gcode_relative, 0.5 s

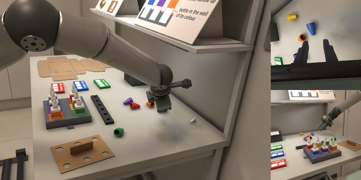R 702 -6 76, 39 57 -73, -5 -77 -63, 32. Base. Camera 292 -695 465, 37 84 -39, 92 -38 5

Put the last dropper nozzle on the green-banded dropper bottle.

G91 G1 X107.5 Y-42.3 Z-21.9 A-34.6 B-12.2 C20.4 S32.2
